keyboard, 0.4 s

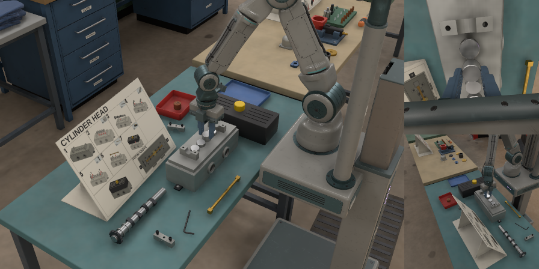R 14 1021 1319, 0 100 0, 84 0 -54, 30. Camera 1144, 0 61 79, 100 0 0

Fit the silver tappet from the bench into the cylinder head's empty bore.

> f10 x30
